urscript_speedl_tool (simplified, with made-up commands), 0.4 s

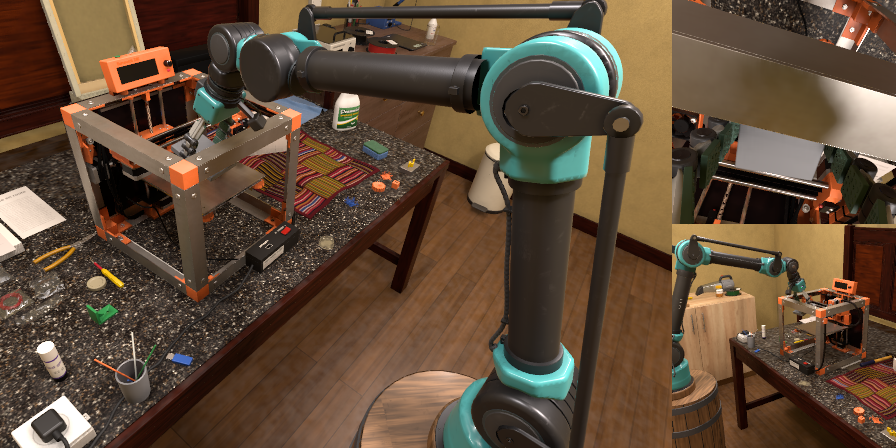R -217 474 781, -33 92 21, -49 2 -87, 79. Camera 778, 8 63 77, 99 -12 0

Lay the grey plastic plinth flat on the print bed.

speedl(in_tool([0.018, -0.006, 0.099, -0.03, 0.58, 0.00]), a=5)
rq_move(106)
